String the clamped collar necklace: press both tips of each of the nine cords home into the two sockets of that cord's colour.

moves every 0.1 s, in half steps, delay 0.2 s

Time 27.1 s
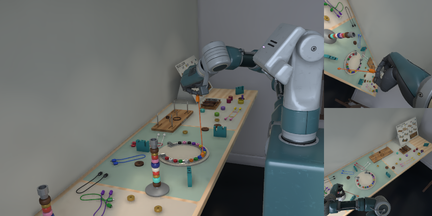C518 R527579522531574560411500545000t517539607i519550608m507546562r490544556l478542550e601560528

B496529500
B497525500
B498520500
B498515500
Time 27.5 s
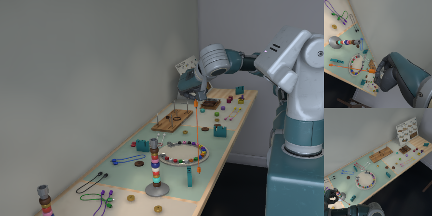C518 R524579509531574560411500545000t517539607i519550608m507546562r490544556l478542550e597560515

B499511500
B499507500
hold
hold
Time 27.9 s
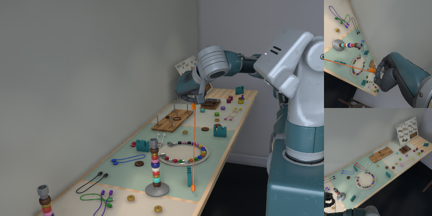C518 R522579503531574560411500545000t517539607i519550608m507546562r490544556l478542550e596560508

hold
hold
hold
hold
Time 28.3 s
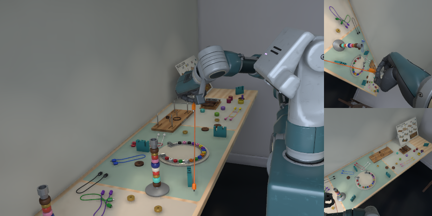C518 R522579503531574560411500545000t517539607i519550608m507546562r490544556l478542550e595560507

hold
hold
hold
hold
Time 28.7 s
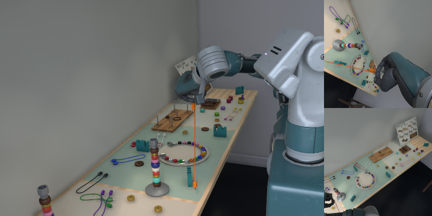C518 R522579503531574560411500545000t517539607i519550608m507546562r490544556l478542550e595560507

hold
hold
hold
R503498502500502500500
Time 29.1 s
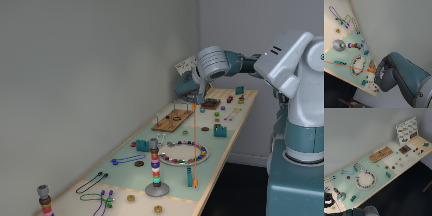C518 R522579503531574560411500545000t517539607i519550608m507546562r490544556l478542550e595560507

R505498507500506500500e507502499
R507500516502512501500e508500498
R509500521503516499500e509496496
R513500530503520499500e509496496
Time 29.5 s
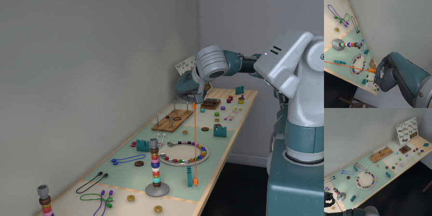C518 R522579504532574559412500548000t517539607i519550608m507546562r490544556l478542550e596560507

R515500538504524498500e510492494
R519504548504530498500e509486492
R521506556504536498500t502514491i503486489e510480487
R523508561504538498500t502513492i503487490e507472483
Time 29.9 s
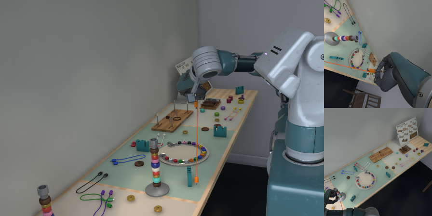C518 R525580511542572555420500561000t517539607i519550608m507546562r490544556l478542550e597557506

R524510564505540496500t502516490i503485488e502466480
R524510564503540495500t503518488i504483486e496460479
R521510560502538497500t503520486i504481484e490458476
R519510552504532498500t504523483i505479481e487460479
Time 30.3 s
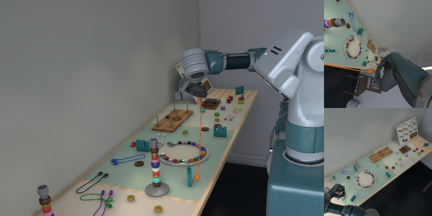C518 R530582525558570543441500580000t517539607i520550608m507546562r490544556l478542550e598551502

R518510545504528498500t504525481i506478479e485468482
R515510534501522498500t504525480i506477478e484476488
R510508526501518498500t504524482i506478480e484484491
R508504518501512498500t503520486i505481484m500500499r500500499e488488493
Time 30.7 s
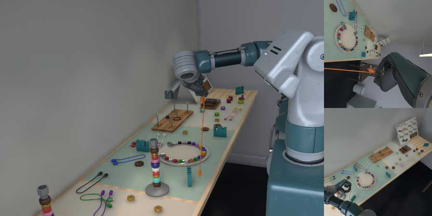C518 R535584536568567528462500593000t517539606i519550608m507546562r490544556l478542550e594541497

R506502510501508498500t503516490i504484488m500500498r499501498l500501499e490490494
R503500502t502513492i503487490m500500499r500500499e498494496
hold
Rm500500501r500500501l500499501
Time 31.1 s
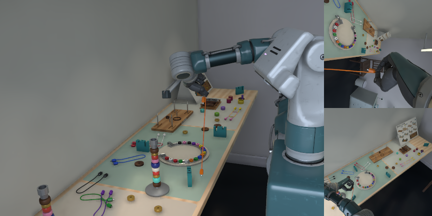C518 R536585539571567523469500595000t517539607i519550608m507546561r490544554l478543550e592539496

hold
hold
Rm500500501
Rl501500500
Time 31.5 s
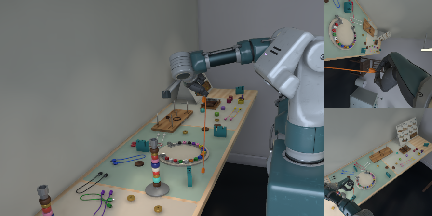C518 R536585539571567524468500595000t517539607i519550608m507546562r490544555l477542550e592539495

hold
hold
hold
Rr500499500
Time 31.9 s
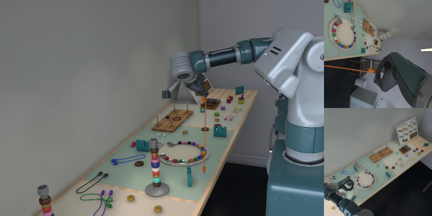C518 R536585539571567524468500595000t517539607i519550608m507546562r490544555l478542550e592539495

hold
hold
hold
hold
